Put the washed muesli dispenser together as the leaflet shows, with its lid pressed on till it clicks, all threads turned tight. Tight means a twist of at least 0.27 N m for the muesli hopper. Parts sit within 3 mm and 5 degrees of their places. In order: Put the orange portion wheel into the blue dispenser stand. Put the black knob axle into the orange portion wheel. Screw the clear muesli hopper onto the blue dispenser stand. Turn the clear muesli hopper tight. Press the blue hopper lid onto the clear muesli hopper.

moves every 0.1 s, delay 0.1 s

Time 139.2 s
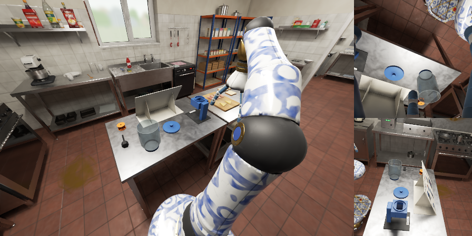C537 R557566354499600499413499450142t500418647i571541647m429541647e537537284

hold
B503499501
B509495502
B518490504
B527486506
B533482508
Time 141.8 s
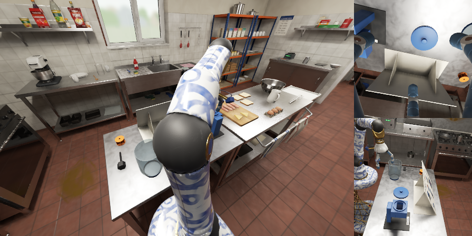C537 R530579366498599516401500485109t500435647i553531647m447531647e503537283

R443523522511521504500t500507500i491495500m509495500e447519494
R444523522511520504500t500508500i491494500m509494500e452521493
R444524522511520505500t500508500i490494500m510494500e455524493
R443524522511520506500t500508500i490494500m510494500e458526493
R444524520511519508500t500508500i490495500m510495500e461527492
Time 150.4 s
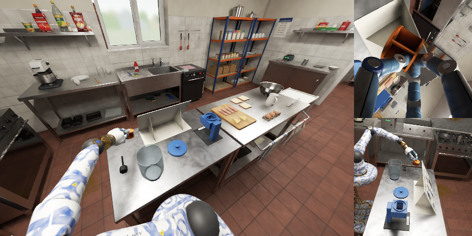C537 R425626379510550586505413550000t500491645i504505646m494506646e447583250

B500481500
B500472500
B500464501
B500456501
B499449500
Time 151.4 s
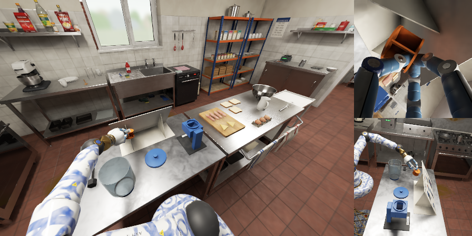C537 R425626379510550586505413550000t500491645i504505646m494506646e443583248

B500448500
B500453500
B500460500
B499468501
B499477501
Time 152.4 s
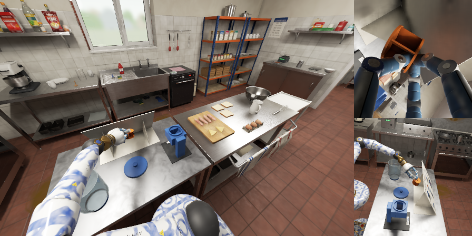C537 R425626379510550586505413550000t500491645i504505646m494506646e446583250

hold
hold
R506498500499503505500
R514496501498507512500
R525493502496513521500
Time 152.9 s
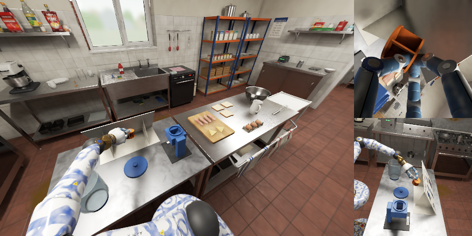C537 R427625379510552585515415551000t500491645i504505646m494506646e447580250

R534490503494518529500
R540489503493521534500
R543488503493523536500
R543488503493525535500
R543489503492527534500
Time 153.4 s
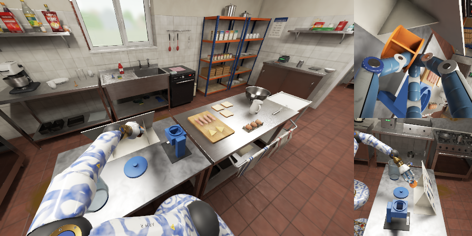C537 R448620380504567574578452539000t500491645i504505646m494506646e458563255

R543489504491528533500
R542489504490529531500
R543489503489530530500
R543488503489530529500
R543489503489532528500
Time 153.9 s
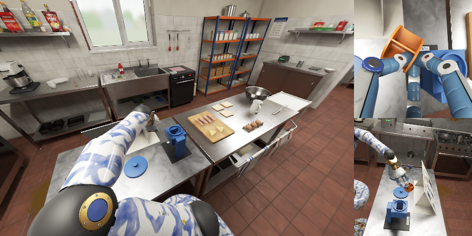C537 R469615381498580560600507495000t500491645i504505646m494506646e466554262

R543489504488533526500
R542490504487533524500t500522486
R542490503487534523500
R538495503488531519500
R530502502490525516500
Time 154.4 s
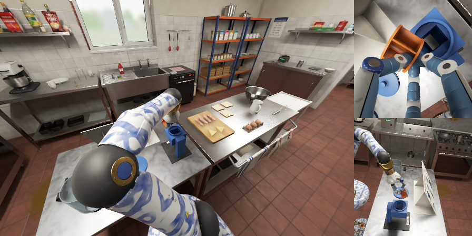C537 R492610382490589544564540434000t500491645i504505646m494505646e472549276

R519512502493516511500
R510519500497508505500
R504518500499503501500
R501512500e497502504
R500506500e497502502
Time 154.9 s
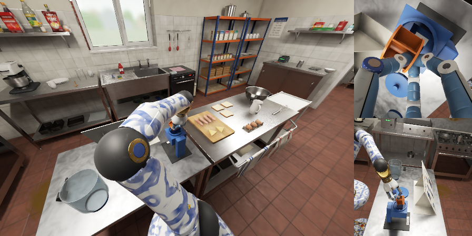C537 R499617383486591538542540419000t500491645i504505646m494505646e476547285

Re499501500
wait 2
R500500500
R501502500499499499500
R502504501498499497500
R502505501497499496500
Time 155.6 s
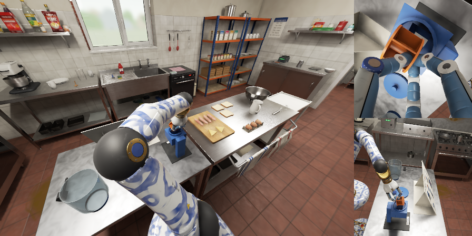C537 R500619383487592537544539419000t500491645i504505646m494505646e474548287

R501505501497498495500
R502505500497498496500
R502505499498499497500
R502504498
R501503497
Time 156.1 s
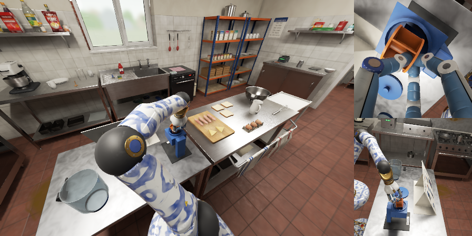C537 R501622383493594533548532418000t500491645i504505646m494505646e472550289

R501503498
R500503501499500500500
R498503503495500497500
R497502505491500495500
R497503505491500495500
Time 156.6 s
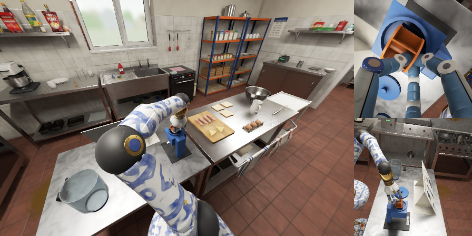C537 R501624383496596528549526417000t500491645i504505646m494505646e470552293

R498504504492500496500
R499504503495500498500
R500505502
R500505500
R500505500
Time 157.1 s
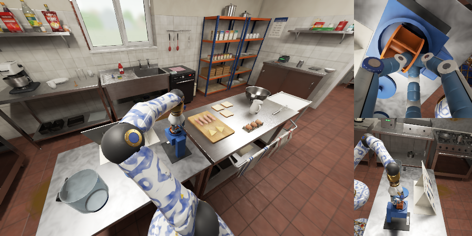C537 R500626384501598518550515415000t500491645i504505646m494505646e469555298

R500505500
R500505500
R500505500
R500505500
R500506500
